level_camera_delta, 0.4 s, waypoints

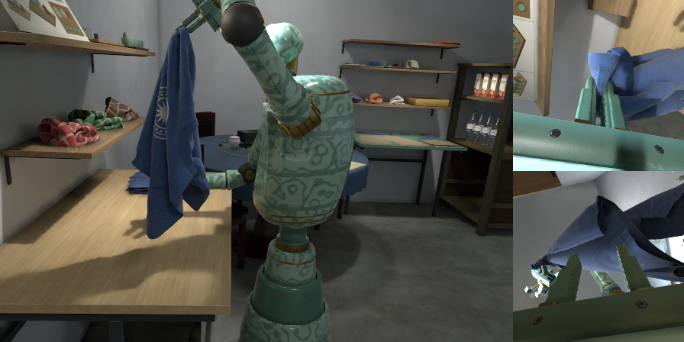R -297 368 1302, -2 -48 -88, 21 86 -47, 45. L -212 -81 1146, -76 64 -3, 64 76 3, 7. Base. Camera 1397, 1 26 97, 100 -5 0

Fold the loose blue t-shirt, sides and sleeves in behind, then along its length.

R506492470481507520500 L510488508500500500499 B500500500
